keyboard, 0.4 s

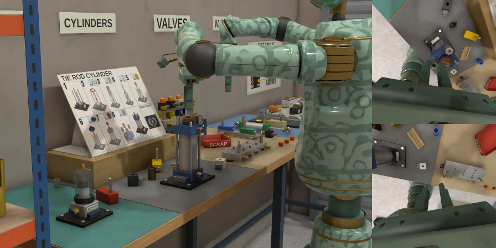R 151 225 1779, 1 100 0, 13 0 99, 25. L 8 248 1544, 0 100 0, -14 0 99, 17. Base. Camera 506, 0 20 98, 100 0 0

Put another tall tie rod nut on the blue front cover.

L> d5 f2 x16
